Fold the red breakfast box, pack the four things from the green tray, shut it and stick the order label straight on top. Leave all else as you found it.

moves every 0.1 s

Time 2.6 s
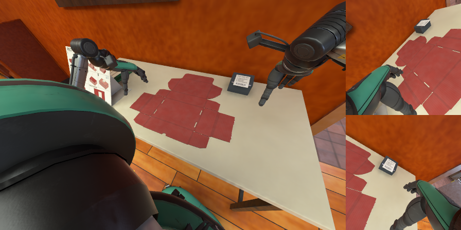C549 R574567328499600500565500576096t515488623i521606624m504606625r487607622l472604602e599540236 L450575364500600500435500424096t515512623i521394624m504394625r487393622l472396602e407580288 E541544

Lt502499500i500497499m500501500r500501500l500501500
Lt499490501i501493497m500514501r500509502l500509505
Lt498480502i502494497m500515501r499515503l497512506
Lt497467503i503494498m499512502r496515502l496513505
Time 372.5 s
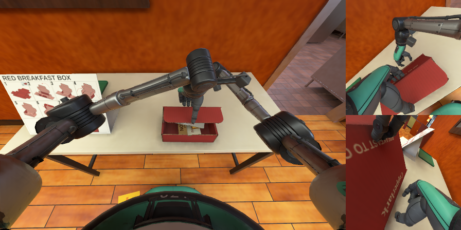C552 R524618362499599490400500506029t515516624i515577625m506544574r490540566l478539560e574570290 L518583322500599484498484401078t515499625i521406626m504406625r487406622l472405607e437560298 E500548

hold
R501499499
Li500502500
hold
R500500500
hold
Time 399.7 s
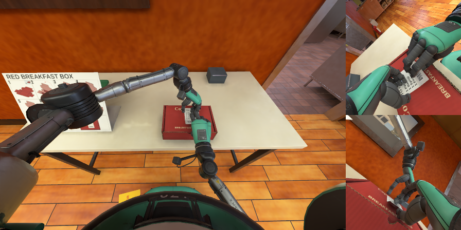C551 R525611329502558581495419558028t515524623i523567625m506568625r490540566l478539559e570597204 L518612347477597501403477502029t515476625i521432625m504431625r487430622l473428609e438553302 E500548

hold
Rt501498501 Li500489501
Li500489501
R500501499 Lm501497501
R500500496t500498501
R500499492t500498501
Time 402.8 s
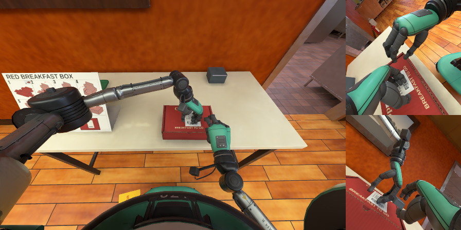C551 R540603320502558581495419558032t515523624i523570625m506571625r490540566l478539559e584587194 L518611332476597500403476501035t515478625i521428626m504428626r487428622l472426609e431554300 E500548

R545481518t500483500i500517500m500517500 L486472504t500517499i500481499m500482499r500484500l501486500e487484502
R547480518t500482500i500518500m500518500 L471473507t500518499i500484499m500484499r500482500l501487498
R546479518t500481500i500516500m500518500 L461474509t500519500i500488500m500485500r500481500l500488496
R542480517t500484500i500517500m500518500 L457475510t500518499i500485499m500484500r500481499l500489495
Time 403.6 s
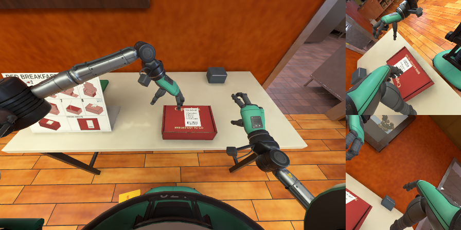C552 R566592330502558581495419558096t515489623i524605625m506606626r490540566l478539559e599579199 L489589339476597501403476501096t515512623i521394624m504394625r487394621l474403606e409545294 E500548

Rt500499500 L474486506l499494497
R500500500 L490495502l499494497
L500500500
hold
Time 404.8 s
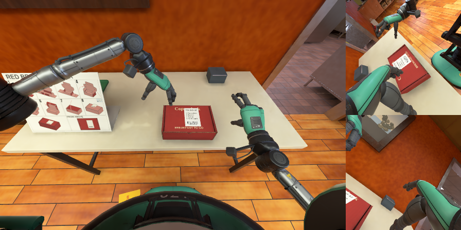C552 R566592330502558581495419558096t515488623i524606624m506606626r490540566l478539559e599580198 L483586340476597500403476501096t515512623i521394624m504394625r487393621l472396602e406542293 E500548

hold
hold
hold
hold
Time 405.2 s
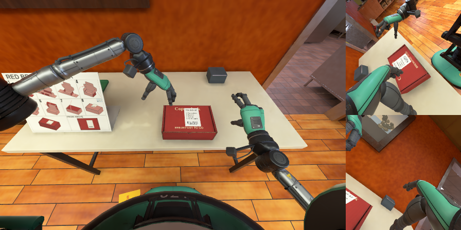C552 R566592330502558581495419558096t515488623i524606624m506606626r490540566l478539559e599580198 L483586340476597500403476501096t515512623i521394624m504394625r487393621l472396602e406542293 E500548

done
